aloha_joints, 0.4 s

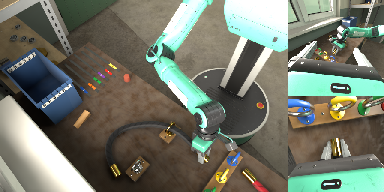R joints 57 7 -61 84 -134 87 -25, 640 85 23, 25 24 -94, 97 -7 24, 27. L joints 4 44 20 132 -81 61 -37, 483 276 275, 56 -81 -16, -82 -53 -20, 110. Torso joints 539. Camera 927 88 805, -39 -37 -84, -62 78 -6
[0.067, 0.769, 0.350, 2.302, -1.421, 1.069, -0.652, 1.00, 0.986, 0.120, -1.072, 1.470, -2.337, 1.516, -0.438, 0.24, 0.539]

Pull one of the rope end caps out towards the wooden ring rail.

[0.066, 0.769, 0.350, 2.302, -1.421, 1.069, -0.652, 1.00, 0.989, 0.112, -1.075, 1.462, -2.334, 1.515, -0.444, 0.00, 0.539]
